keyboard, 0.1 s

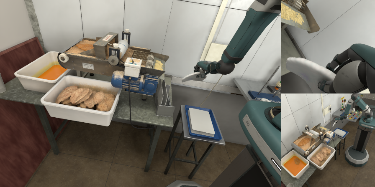R 406 437 817, 8 93 37, -22 -34 91, 6, tips 17 42 123, 20 66 124, 3 59 127. Base. Camera 1465, 7 60 79, 99 -12 0

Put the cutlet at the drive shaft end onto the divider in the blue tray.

> d20 f21 s5 i1 e3 j2 x6 index 0 -1 0
